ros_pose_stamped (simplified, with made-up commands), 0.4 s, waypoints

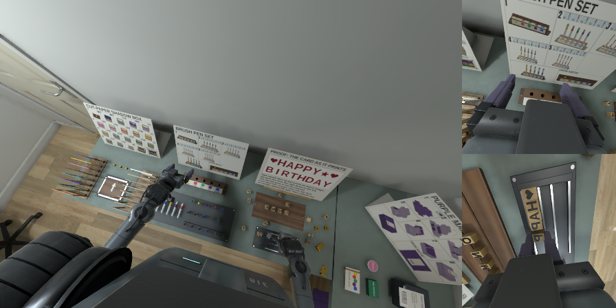R 105 -295 41, 0 -4 -100, -100 0 0, 24. L 312 301 229, 67 0 -74, 0 -100 0, 94. Base. Camera 210 14 1005, 30 8 -95, 26 -97 0
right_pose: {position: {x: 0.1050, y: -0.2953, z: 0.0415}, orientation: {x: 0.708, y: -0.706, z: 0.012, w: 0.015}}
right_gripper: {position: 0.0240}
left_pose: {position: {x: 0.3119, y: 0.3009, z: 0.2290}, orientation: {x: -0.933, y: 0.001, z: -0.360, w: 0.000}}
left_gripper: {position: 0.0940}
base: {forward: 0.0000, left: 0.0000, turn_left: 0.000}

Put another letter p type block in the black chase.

right_pose: {position: {x: 0.1043, y: -0.3008, z: 0.0371}, orientation: {x: 0.708, y: -0.706, z: 0.014, w: 0.017}}
right_gripper: {position: 0.0154}
left_pose: {position: {x: 0.3118, y: 0.3003, z: 0.2289}, orientation: {x: -0.933, y: 0.001, z: -0.360, w: 0.000}}
base: {forward: 0.0000, left: -0.0001, turn_left: 0.000}
